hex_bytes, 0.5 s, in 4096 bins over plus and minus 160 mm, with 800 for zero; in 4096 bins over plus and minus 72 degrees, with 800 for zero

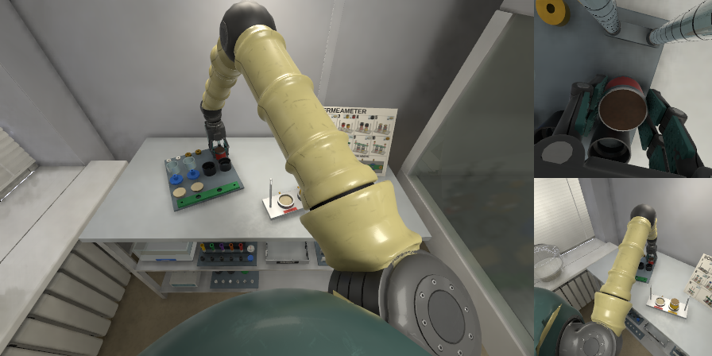R -232 649 825, 0 100 0, 93 0 36, 51. Head -39 45. Camera 705, 0 71 70, 100 0 0

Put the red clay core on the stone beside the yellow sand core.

7E580B6B5800800800A2C800800
